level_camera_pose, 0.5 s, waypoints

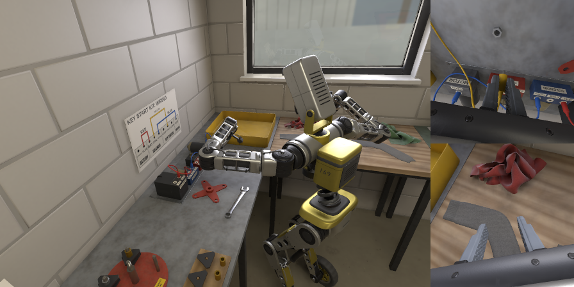R 639 667 1448, -15 80 57, 97 0 25, 50. L -32 718 1185, -32 91 25, -48 7 -88, 12. Base. Camera 839, -4 49 87, 100 8 0
R660667612485580557597500525050 L492680546468591525452507412012 B500500500

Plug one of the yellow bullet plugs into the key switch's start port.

L468685551438568538448500415000
